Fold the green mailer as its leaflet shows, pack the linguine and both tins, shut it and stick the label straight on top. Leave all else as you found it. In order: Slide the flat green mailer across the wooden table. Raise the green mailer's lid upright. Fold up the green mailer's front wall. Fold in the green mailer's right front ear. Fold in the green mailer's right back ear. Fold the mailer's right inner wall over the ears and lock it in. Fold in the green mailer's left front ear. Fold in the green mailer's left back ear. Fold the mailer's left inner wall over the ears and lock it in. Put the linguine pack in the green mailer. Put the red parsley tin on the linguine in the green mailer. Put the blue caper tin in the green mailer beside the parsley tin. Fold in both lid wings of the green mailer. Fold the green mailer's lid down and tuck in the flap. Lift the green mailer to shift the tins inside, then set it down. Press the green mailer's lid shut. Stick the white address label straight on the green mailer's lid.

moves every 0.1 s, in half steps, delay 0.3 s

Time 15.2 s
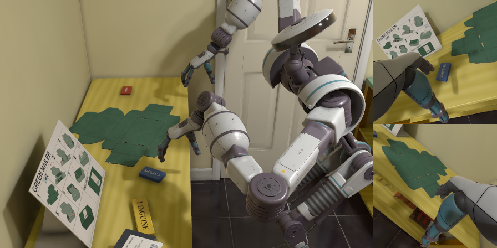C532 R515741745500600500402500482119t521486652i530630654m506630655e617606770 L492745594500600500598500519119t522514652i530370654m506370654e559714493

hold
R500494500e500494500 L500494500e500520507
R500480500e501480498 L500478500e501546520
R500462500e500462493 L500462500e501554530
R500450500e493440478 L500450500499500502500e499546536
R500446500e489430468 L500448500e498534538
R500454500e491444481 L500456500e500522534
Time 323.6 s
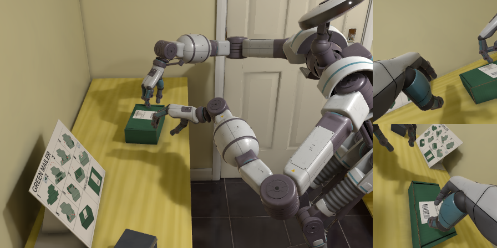C532 R461737696500600500434500425028t522525653i522593655m509554593e568705782 L477734625445581520583556501060t521482653i530402654m506401654e573728509

R514484608
R515486601
R512488584e538480526
R508492562e526482518
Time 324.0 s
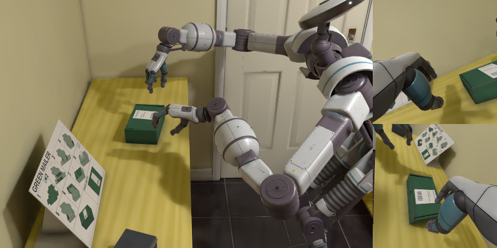C532 R464731719500600500434500425037t521518653i522598655m509554593e578701791 L477734625445581520583556501060t521482653i530402654m506401654e573728509

R504494532
hold
L498500499
hold
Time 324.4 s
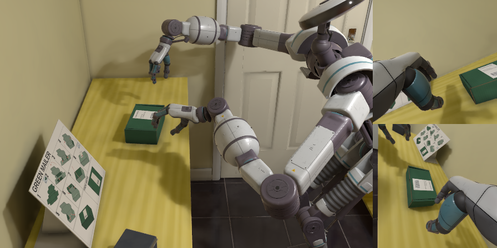C532 R467729735500600500434500425037t521518653i522598655m509554593e584698795 L477734625445581520583556501060t521482653i530402654m506401654e573728509

hold
hold
hold
hold
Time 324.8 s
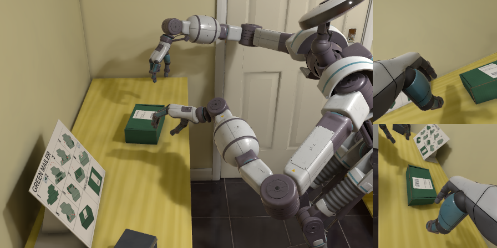C532 R467729735500600500434500425037t521518653i522598655m509554593e584698795 L477734625445581520583556501060t521482653i530402654m506401654e573728509

hold
hold
hold
hold
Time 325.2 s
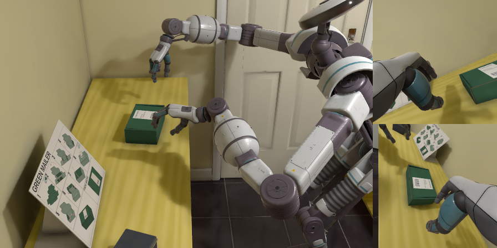C532 R467729735500600500434500425037t521518653i522598655m509554593e584698795 L477734625445581520583556501060t521482653i530402654m506401654e573728509

hold
hold
hold
hold
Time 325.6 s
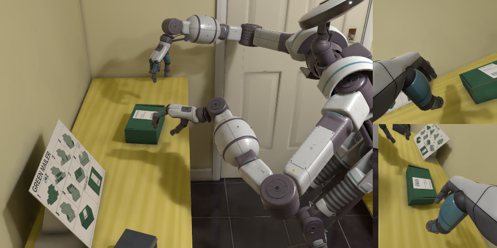C532 R467729735500600500434500425037t521518653i522598655m509554593e584698795 L477734625445581520583556501060t521482653i530402654m506401654e573728509

done
